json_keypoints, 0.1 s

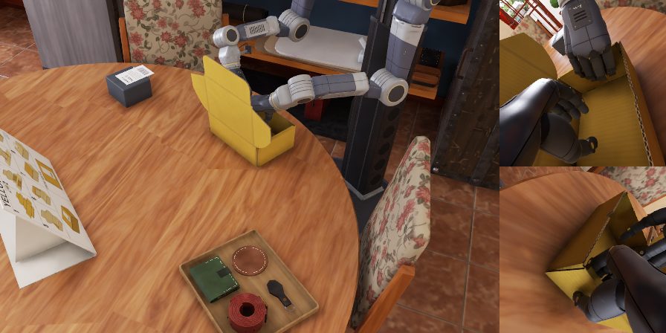R 476 -108 42, 33 -3 -95, -23 97 -11, 4, tips 16 40 122, 22 59 124, 4 58 122, -12 58 121, -28 60 110. L 485 27 73, 13 -13 -98, -45 88 -17, 36, tips 15 -22 124, 21 -73 126, 4 -73 126, -12 -74 122, -27 -76 109. Base. Camera 1182 1053 1038, -41 -61 -68, -84 54 2
{"right": {"points": [437.3, -104.6, 155.4, 479.0, -119.8, 43.3, 473.6, -96.9, 40.7], "thumb": [15.7, 39.6, 121.8], "index": [21.6, 59.1, 124.0], "middle": [3.9, 57.5, 122.3], "ring": [-12.5, 58.4, 121.4], "little": [-28.0, 60.0, 109.5]}, "left": {"points": [470.1, 42.9, 191.4, 472.5, 51.8, 68.5, 497.7, 2.6, 78.2], "thumb": [14.6, -21.8, 124.5], "index": [21.0, -72.8, 125.7], "middle": [3.6, -73.1, 125.5], "ring": [-12.3, -73.8, 121.5], "little": [-27.2, -75.6, 109.3]}, "base": [0.0, 0.0, 0.000]}

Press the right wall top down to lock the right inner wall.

{"right": {"points": [437.7, -104.6, 150.5, 478.6, -117.6, 38.0, 474.0, -98.2, 35.9], "thumb": [17.2, 62.8, 111.1], "index": [20.6, 47.0, 119.9], "middle": [4.4, 50.2, 118.9], "ring": [-12.5, 58.3, 121.4], "little": [-27.6, 60.7, 109.6]}, "left": {"points": [472.5, 29.2, 210.0, 485.8, 25.5, 88.2, 505.5, -18.4, 101.9], "thumb": [15.5, -24.9, 123.8], "index": [21.0, -70.4, 125.0], "middle": [3.7, -71.7, 125.3], "ring": [-12.3, -71.2, 121.6], "little": [-27.2, -73.2, 109.3]}}
